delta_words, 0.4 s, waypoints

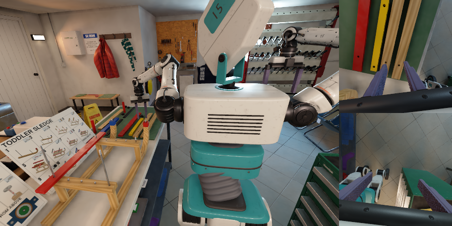R 552 236 776, 0 100 0, 99 0 -15, 128. L -221 471 1031, 0 100 -1, 98 0 20, 46. Base. Camera 602, -2 40 92, 100 4 0

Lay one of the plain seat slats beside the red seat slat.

R right 0 L right 30 down 66 away 52 tipaway 1 cw 22 B500500500
